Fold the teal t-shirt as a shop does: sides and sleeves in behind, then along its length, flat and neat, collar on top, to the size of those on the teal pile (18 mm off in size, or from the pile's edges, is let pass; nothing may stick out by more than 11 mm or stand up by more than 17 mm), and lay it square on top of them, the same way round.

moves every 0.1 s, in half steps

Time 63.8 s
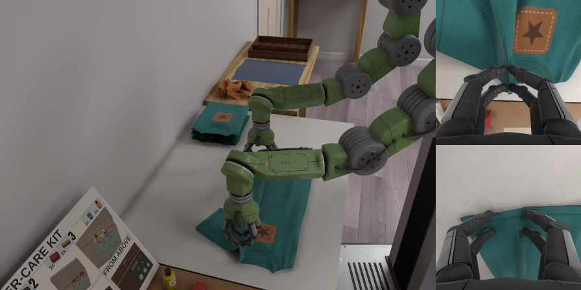C535 R529726548499600500596501471050t519467647i518533647m482533647r482467646e605652558 L509717448500600500596500471000t519507645i518492645m482492645r482508645e586650457

R502496500500496500500
R502490498500494500500r500500501
R499490492500490500500
R498494488500488500500
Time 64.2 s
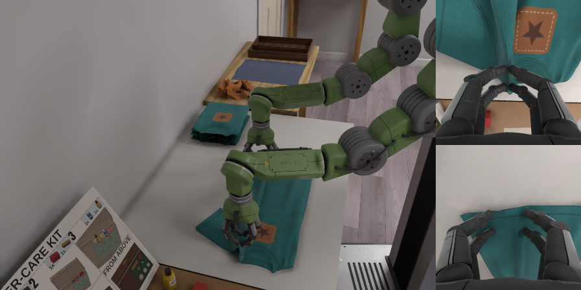C535 R529725547500600500597500475050t519467647i518533647m482532647r482467647e605652558 L509717448500600500596500471000t519507645i518492645m482492645r482508645e586650457

R500502490500488500500m500501500
R503506493500490500500r500500499
hold
R502502500
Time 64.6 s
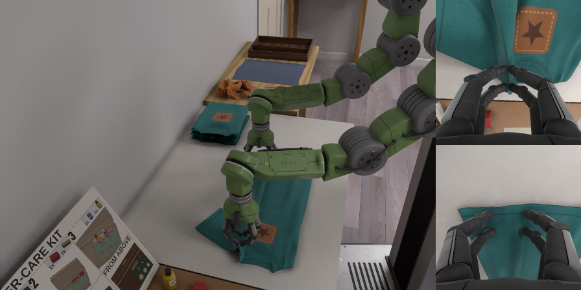C535 R529726546500600500598500482050t519467647i518533647m482533647r482467647e605652557 L509717448500600500596500471000t519507645i518492645m482492645r482508645e586650457

hold
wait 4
R502502500
R502504500
R502504500
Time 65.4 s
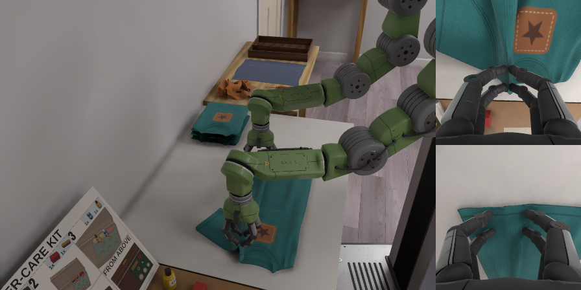C535 R529726546500600500598500482050t519467647i518533647m482533646r482467646e604652557 L509717448500600500596500471000t519507645i518492645m482492645r482508645e586650457

R502506502
Rr500500501
hold
Ri500499500
hold
Rr500499500
hold
Rm500499500
Rm500499501
Rt499500500
Rr500499501
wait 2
Rm500499500
R504504499t501503499i500496499m500495499r500504499
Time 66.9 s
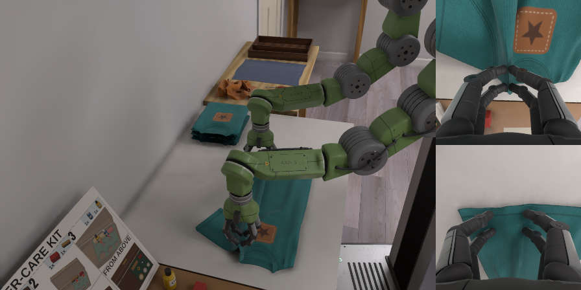C535 R529726546500600500598500482049t518467647i518533646m482533647r482468647e604652557 L509717448500600500596500471000t519507645i518492645m482492645r482508645e585650457

Rt501508498i500489498m500488497r500511497
Rt501512498i500483497m500483496r500518496
R504504501t500510498i500486497m500486497
R502504502t500506499i500493499m500493499r500508499
